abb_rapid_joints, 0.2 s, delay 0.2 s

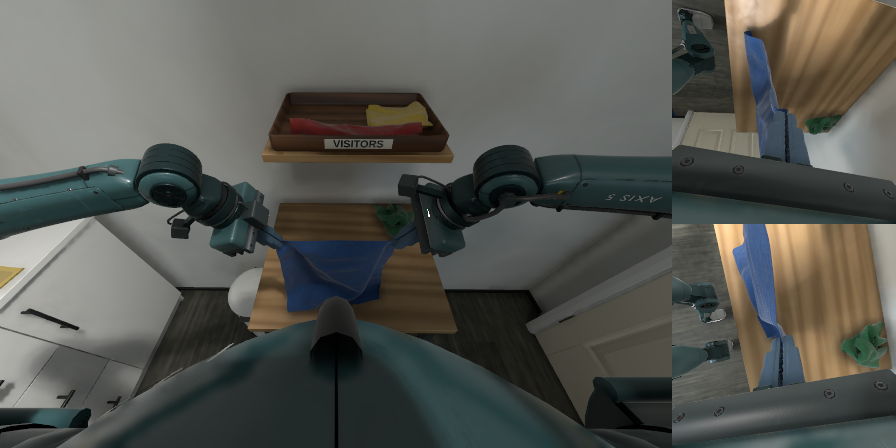R joints 102 58 -107 131 -95 55 -18, 380 -126 241, 21 39 -90, 97 0 23, 2. L joints 82 58 -85 131 81 -66 161, 380 121 243, 21 -39 -90, 97 1 22, 2. Torso joints 430. Base. Head 0 48. Camera 108 0 596, 67 0 -74, 0 -100 0
T_ROB_R: MoveAbsJ [102.1,58.2,-107.2,131.3,-95.4,54.9,-18.4], vmax, fine, tool0;
T_ROB_R: g_MoveTo 1.8;
T_ROB_L: MoveAbsJ [82.1,58.5,-84.7,131.2,81.0,-65.8,161.3], vmax, fine, tool0;
T_ROB_L: g_MoveTo 1.7;
Set_torso [429.8];
Set_base [0.0,0.0,0.0];
Set_head [0.1,48.0];

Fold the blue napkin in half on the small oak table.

T_ROB_R: MoveAbsJ [95.9,54.3,-110.3,126.0,-112.1,49.5,-14.4], vmax, fine, tool0;
T_ROB_R: g_MoveTo 2.9;
T_ROB_L: MoveAbsJ [76.7,55.5,-88.0,125.9,66.1,-60.5,160.6], vmax, fine, tool0;
T_ROB_L: g_MoveTo 2.9;
Set_torso [428.6];
Set_base [-0.2,-0.1,0.0];
Set_head [0.2,47.9];
